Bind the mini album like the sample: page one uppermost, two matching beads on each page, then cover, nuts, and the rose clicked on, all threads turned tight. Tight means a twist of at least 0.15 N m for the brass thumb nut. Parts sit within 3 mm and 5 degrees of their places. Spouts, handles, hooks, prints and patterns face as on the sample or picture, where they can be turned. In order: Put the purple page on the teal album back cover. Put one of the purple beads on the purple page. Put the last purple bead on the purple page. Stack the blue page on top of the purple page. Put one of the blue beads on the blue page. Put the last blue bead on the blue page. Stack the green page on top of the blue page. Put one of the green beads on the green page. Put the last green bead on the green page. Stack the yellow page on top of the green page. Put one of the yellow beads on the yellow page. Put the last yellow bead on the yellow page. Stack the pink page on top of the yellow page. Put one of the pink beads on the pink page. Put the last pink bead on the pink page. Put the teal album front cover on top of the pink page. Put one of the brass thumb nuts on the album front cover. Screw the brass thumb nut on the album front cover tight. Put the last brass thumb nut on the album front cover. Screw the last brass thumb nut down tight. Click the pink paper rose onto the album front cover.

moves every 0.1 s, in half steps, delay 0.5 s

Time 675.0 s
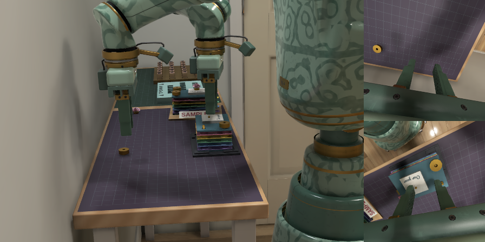C517 R511579526499600499496499400040e496517598 L469575488499600500502500400036e528499450

R433500600502438499500e520516594 L491552550
R435500599501440502500 L497544521
R435500599501440502500 L500526503
R433502600501438502500 L500510500
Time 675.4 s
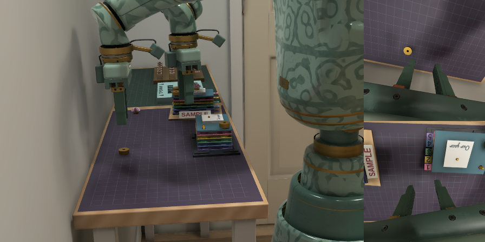C517 R497578547499600499540499408040e495519620 L465579509500600499502500400036e519501466

R432506602501436502500
R434512597501438502500
R440522592500442500500
R443534584500446500500
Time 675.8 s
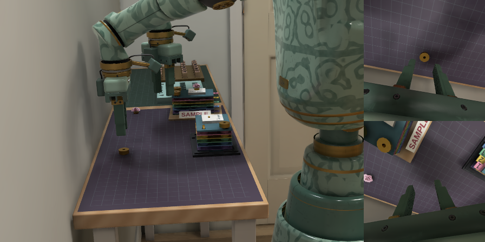C517 R482579568500600499575499434040e500522639 L463588516499600500502500400036e517508474

R460540558501462502500
R481538530501478502500
R497524508
R500508500
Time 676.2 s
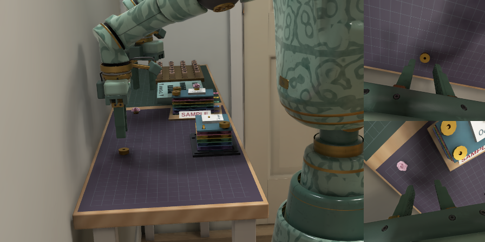C517 R468581588500600499596499473040e506524651 L463588517499600500502500400036e517508474

hold
hold
hold
hold
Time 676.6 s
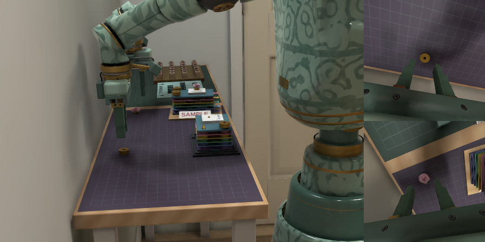C517 R462589597501600499600499492040e509528653 L463588516499600500502500400036e517508473

R502498499
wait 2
R502500499
hold
L501500502
L500512500
L502526499
L502538499
L501544502
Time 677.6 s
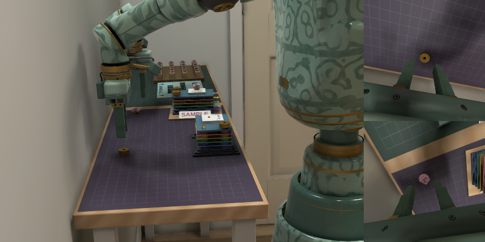C517 R463589596500600499600500492040e509528653 L463588516499600500502500400036e517508473

L501538502
L502526499
L502512499
hold
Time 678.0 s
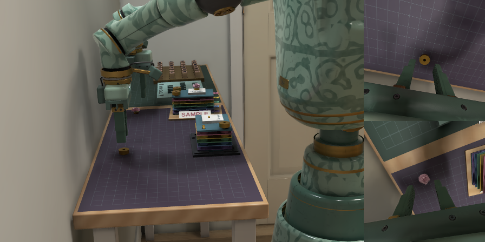C517 R463589596500600499600500491040e509528653 L463593516499600500502500400036e517511475

hold
L501498502500500500484
hold
hold
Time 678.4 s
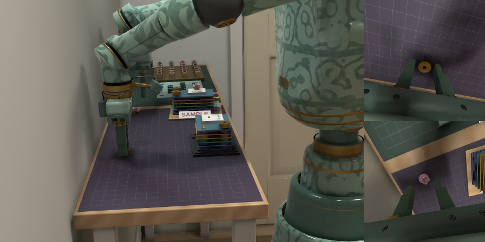C517 R463589596500600499600500491040e509528653 L463599517499600500502500400036e517515476

hold
L500500500500500500495
hold
hold
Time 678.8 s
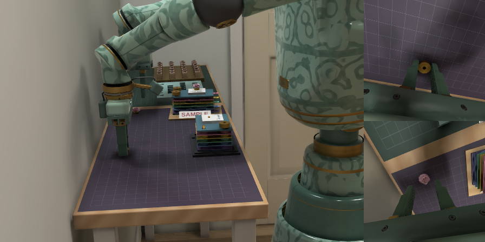C517 R463589596500600499600500491040e509528653 L463599517499600500502500400023e517515476

L503474500
L506448500500496500500
L518422500500490500500e501438467
L538414498500486500500e507424457
L564424495500480500500
L587442493502476499500
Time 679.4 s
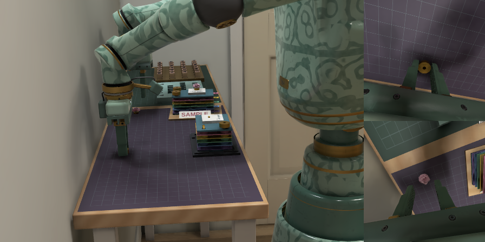C517 R462589596500600499600500491040e509528653 L463597517499600500502500400023e517514476

L604468492500472497500
L610486492500470497500
L613496492500470497500
L607498492500472497500
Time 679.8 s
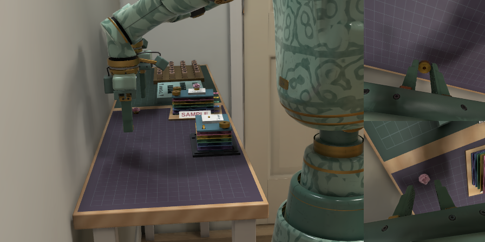C517 R462589596500600499600500491040e509528653 L471581516498600500512500401023e519500467

L587500493500478497500
L561500497500484497500
L533500498
L513500499
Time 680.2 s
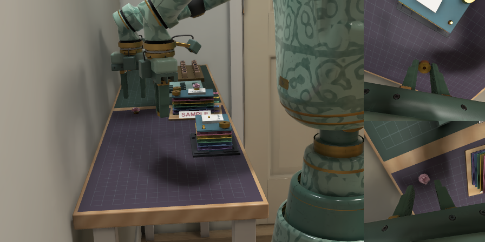C517 R463589596500600499600500491040e509528653 L493577514498600500532501405023e525491456

L503500500500500500500
hold
L503502500
L511508501
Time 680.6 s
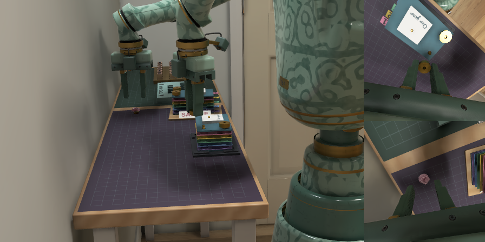C517 R463589596500600499600500491040e509528653 L506577513499600500543500410023e527488453

L517516501
L516520500
L511522501
L506518500
L502514499
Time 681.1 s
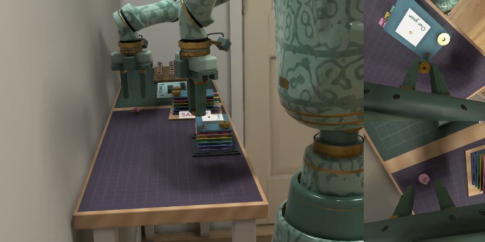C517 R463589596500600499600500491040e509528653 L507578513499600500543500410023e527488452

L500510500
L500508500
hold
L500502500
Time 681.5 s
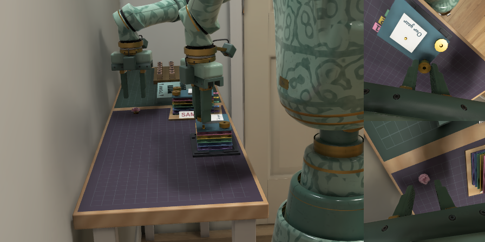C517 R463589596500600499600500491040e509528653 L509582513499600500543500410023e527491453

hold
hold
L500502500500500500490
hold
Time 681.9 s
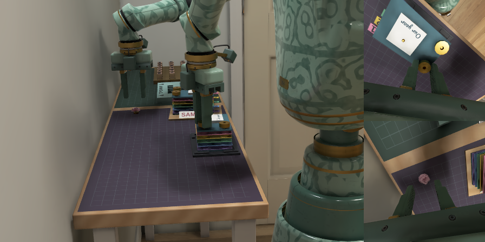C517 R463589596500600499600500491040e509528653 L509584513499600500543500410023e526492453

R500498500 L501500502
hold
L501500502500514500500
L502502499500540500500
L502502499500570500500
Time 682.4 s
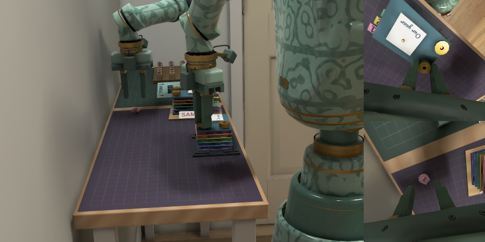C517 R463589596500600499600500491040e509528653 L509584513499600500543500410023e526492453

L502502499500596500500
L502502499500610500500
L502502499500614500500
L502502499500614500500
L502502499500616500500
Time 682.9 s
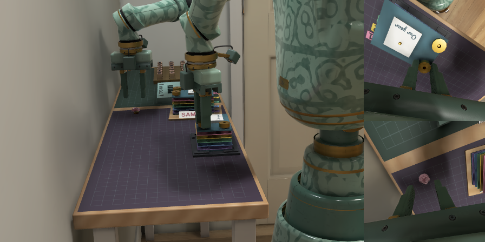C517 R462589596500600499600500491040e509528653 L509584513499600500517500402023e527493452

L502502499500616500500
L502502499500616500500
L502502499500616500500
L502502499500614500500
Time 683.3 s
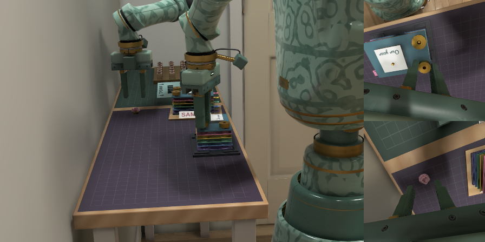C517 R462589596500600499600500491040e509528653 L509584513499600500440500420023e528497451

L502502499500616500500
L503502497500614500500
L503502497500614500500
L502502499500616500500
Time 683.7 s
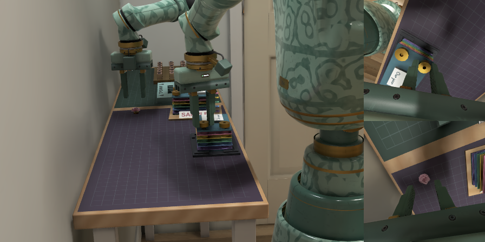C517 R462589596500600499600500491040e509528653 L509584513500600500401500490023e528500449

L502502499500616500500
L502502499500616500500
L502502499500616500500e503510497
L503502497500616500500
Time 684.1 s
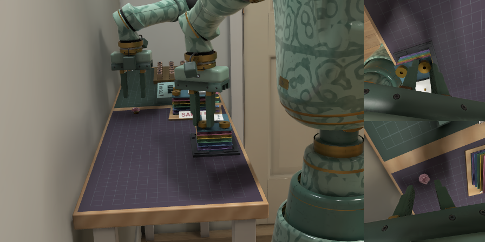C517 R462589596500600499600500491040e509528653 L509584513500600499425500567023e529504448

L503502497500616500500
L502502499499614498500
L502502499499614498500
L502502499500616500500
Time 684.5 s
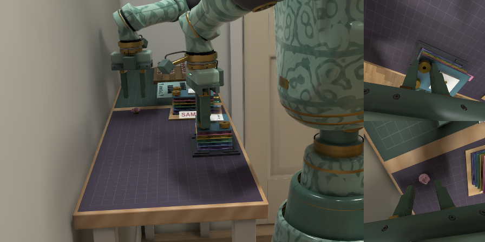C517 R462589596500600499600500491040e509528653 L509584513499600499500501600023e530506448

L502502499502604499500
L502502499502580499500
L502502499500552500500
hold
